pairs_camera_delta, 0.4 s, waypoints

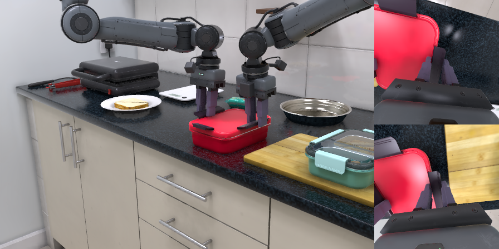R 186 -12 1160, 9 92 37, 69 21 -69, 26. L 54 -40 1258, -4 97 24, -69 -20 70, 29. Base. Camera 1284, -3 -95 -31

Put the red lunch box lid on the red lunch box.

R: position x=+0 y=+0 z=+0 rotation rx=-0.1 ry=+0.0 rz=-0.1 grip=+15 | L: position x=+0 y=+0 z=+0 rotation rx=+0.1 ry=+0.0 rz=+0.1 grip=+12 | base forward=+0 left=+0 turn_left=+0.0
